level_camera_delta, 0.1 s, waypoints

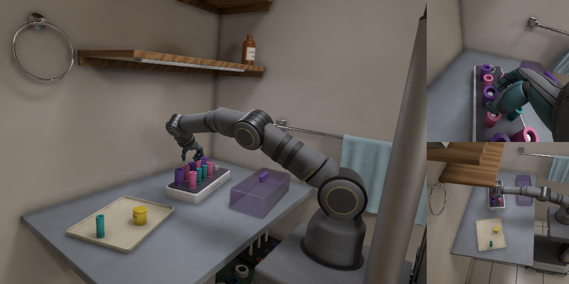R -75 330 1090, -26 86 43, 86 1 50, 35, tips 13 17 104, 17 63 105, 3 64 105. Base. Camera 466, 1 23 97, 100 -6 0

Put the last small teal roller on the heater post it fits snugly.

R467482441500480500496t500501500i500498500m500498500 B500500500
